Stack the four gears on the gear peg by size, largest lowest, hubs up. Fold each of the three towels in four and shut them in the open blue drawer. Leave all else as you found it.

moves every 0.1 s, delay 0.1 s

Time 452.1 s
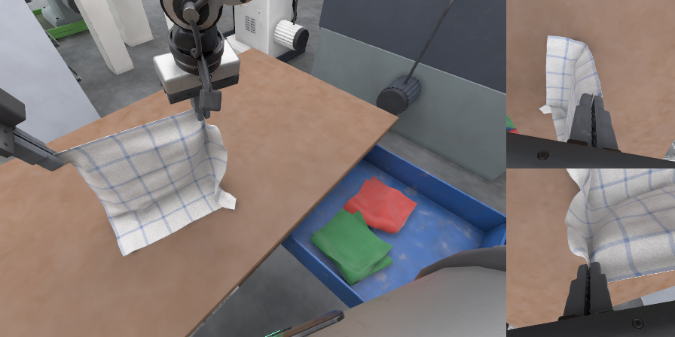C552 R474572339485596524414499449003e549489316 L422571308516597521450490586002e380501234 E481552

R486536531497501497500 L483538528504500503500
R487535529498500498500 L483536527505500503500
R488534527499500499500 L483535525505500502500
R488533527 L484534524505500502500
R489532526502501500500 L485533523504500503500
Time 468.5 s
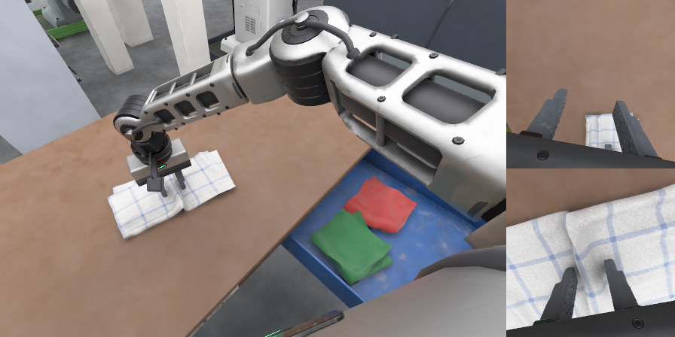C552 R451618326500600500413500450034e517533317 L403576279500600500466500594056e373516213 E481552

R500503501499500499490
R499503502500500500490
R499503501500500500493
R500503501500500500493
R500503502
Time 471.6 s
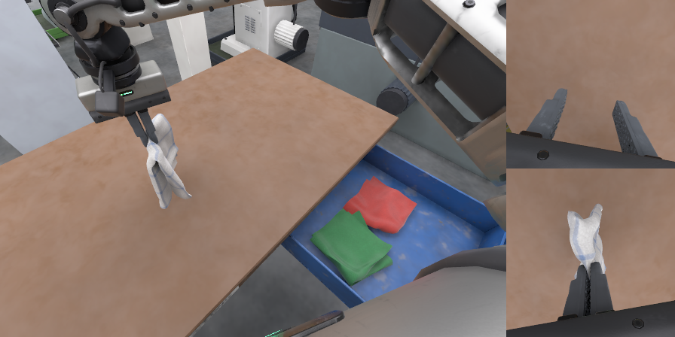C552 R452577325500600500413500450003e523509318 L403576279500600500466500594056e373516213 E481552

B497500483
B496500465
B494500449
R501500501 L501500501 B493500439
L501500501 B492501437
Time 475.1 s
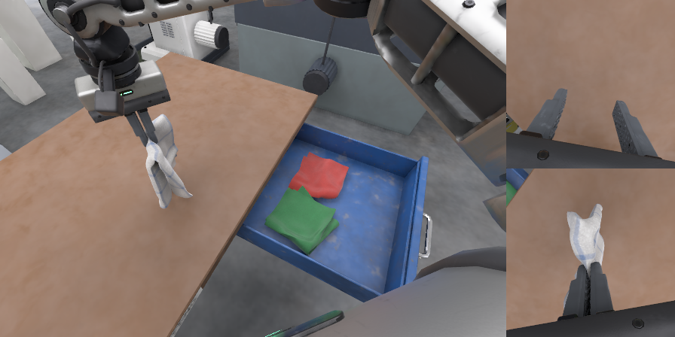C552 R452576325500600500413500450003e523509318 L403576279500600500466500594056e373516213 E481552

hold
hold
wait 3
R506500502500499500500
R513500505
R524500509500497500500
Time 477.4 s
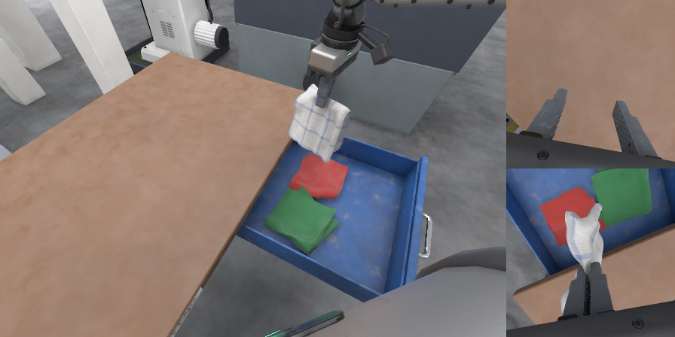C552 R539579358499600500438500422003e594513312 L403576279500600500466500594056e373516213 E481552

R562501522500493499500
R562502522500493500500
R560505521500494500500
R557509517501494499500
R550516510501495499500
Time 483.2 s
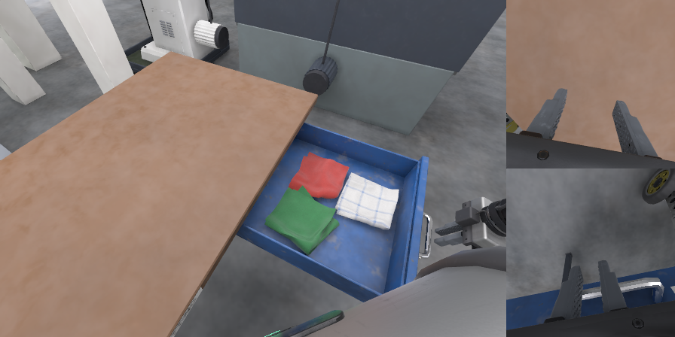C552 R616644308477597512454500411020e625530263 L403576279500600500466500594056e373516213 E481552

hold
hold
R497499501
R493499504
R485500508e499496514
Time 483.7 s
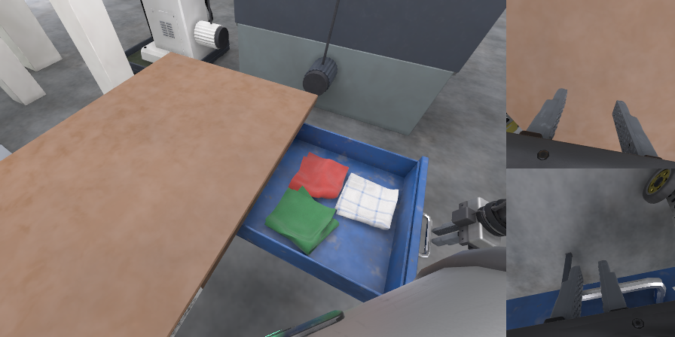C552 R615644309477597512454500411020e625530264 L403576279500600500466500594056e373516213 E481552

R477500512e497496521
R466500518e495498525
R456500524
R449500528
R445499529e490510527
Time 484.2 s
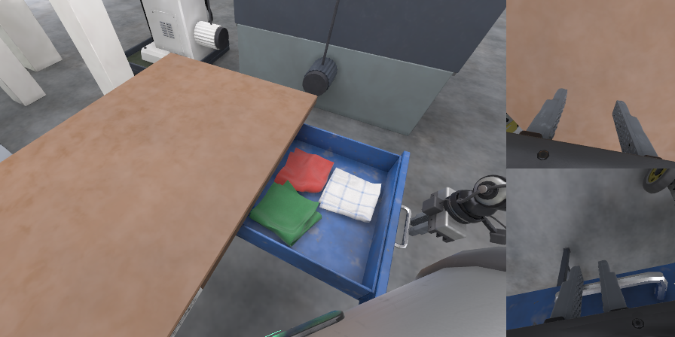C552 R600645317478597512453500411020e623530274 L403577279500600500466500594056e373516213 E481552

R444499530e487512528
R444499531e485514528
R444499530e482514532
R444498530
R445498531
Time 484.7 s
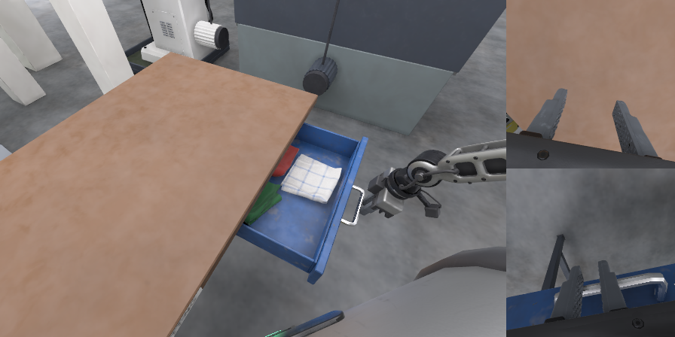C552 R572645331478597511453500411020e616535289 L403576279500600500466500594056e373516213 E481552

R444498531
R446498530
R448497529
R454497526
R460497523
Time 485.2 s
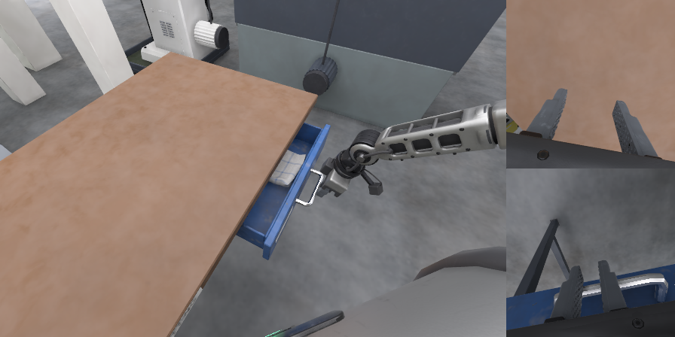C552 R546645345478597511454500411020e601542305 L403576279500600500466500594056e373516213 E481552

R469497518
R476497514
R484497510
R489497507
R493497505
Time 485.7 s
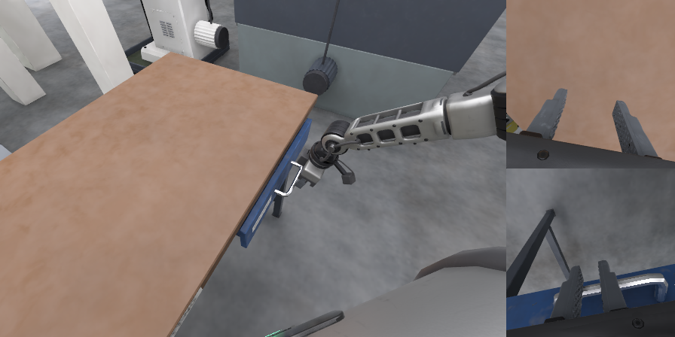C552 R534645351478597511454500411020e591545312 L403576279500600500466500594056e373516213 E481552

hold
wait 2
R497497503
R495497504
R493497505
R493497506
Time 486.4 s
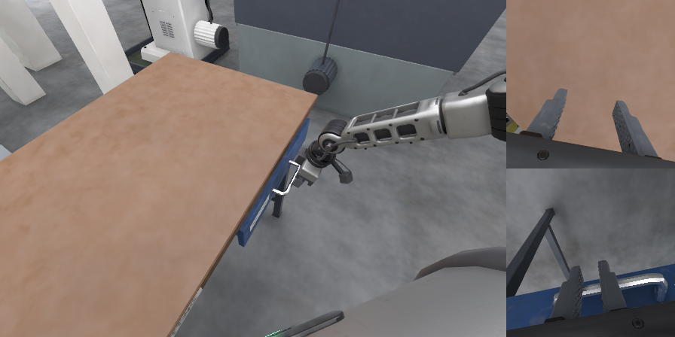C552 R532645352477597511454500411020e589546313 L403576279500600500466500594056e373516213 E481552

R493497506
R493497506
R493497505
R494498505
R495500504
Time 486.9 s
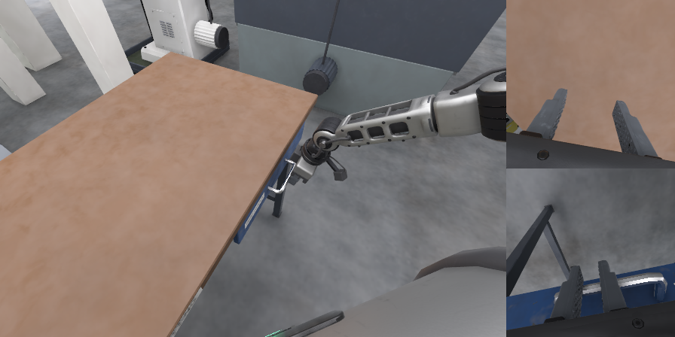C552 R529644354477597512454500411020e587546314 L403576279500600500466500594056e373516213 E481552

R493499504
R500500500500500500500
hold
hold
hold
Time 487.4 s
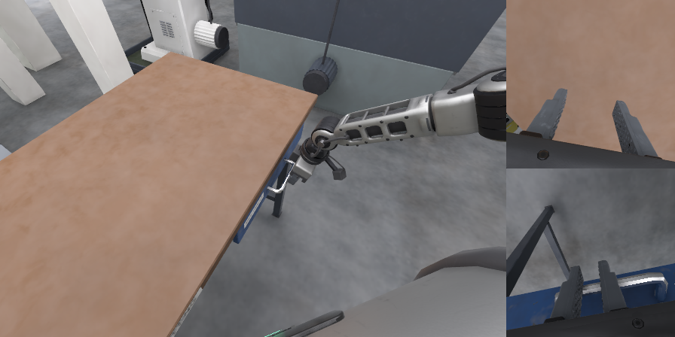C552 R529645354478597511454500411020e587546314 L403576279500600500466500594056e373516213 E481552

hold
hold
R505497498501500501500
R511494494
R519488490500500500500
R522480488500500500516
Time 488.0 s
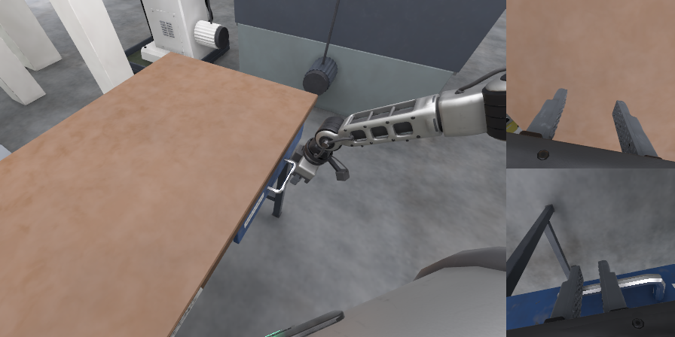C552 R531643353477596512454500411020e590545313 L403576279500600500466500594056e373516213 E481552

R524469488
R522460488500500500521
R517458490
R511461493
R507470497
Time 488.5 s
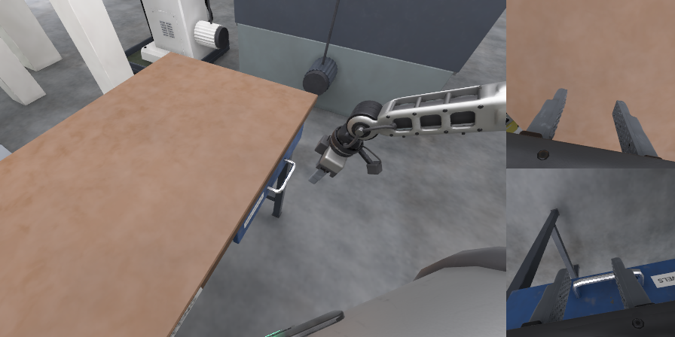C552 R542626347477596513453501412050e605536303 L403576279500600500466500594056e373516213 E481552

R504481498
R502491499
hold
hold
hold
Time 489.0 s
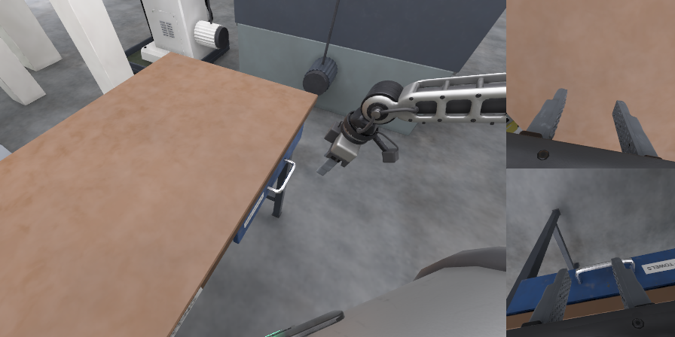C552 R544617346477596512454500411050e609532299 L403576279500600500466500594056e373516213 E481552

hold
hold
hold
hold
hold
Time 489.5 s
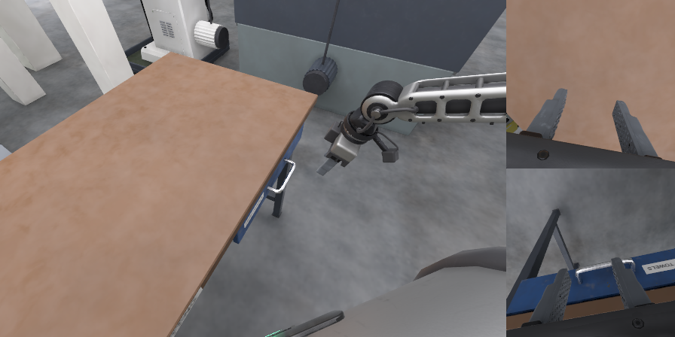C552 R544617346477596512454500411050e609532299 L403576279500600500466500594056e373516213 E481552

hold
hold
hold
hold
hold
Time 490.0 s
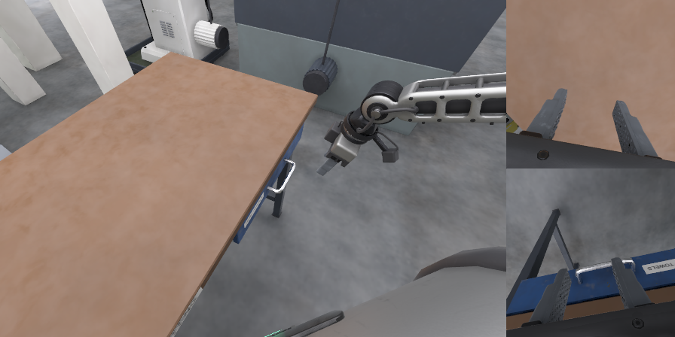C552 R544617346477596512454500411050e609532299 L403576279500600500466500594056e373516213 E481552

done
